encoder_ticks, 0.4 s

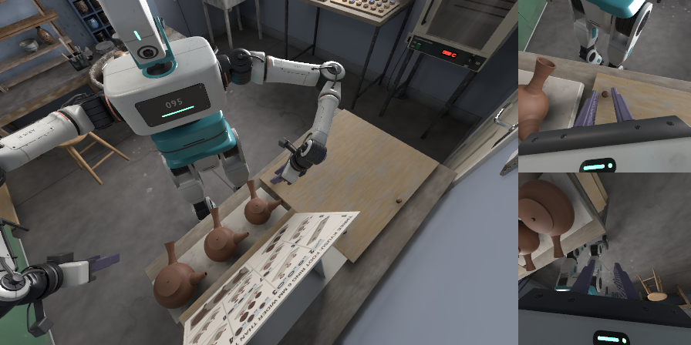R joints 115 44 -124 70 -52 102 37, 450 -327 197, -41 13 -90, -30 -96 -1, 45. L joints 63 67 -77 109 -74 86 -99, 315 248 47, -37 -34 -87, -67 74 0, 33. Torso joints 369. Base. Camera 766 72 836, -53 13 -84, 37 93 -9
3360,2545,641,2847,1454,3212,2473,45,2767,2812,1174,3291,1211,3028,923,33,369,0,0,2048

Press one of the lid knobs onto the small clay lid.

3360,2545,640,2847,1454,3212,2473,45,2754,2809,1168,3291,1199,3013,920,33,369,0,0,2048
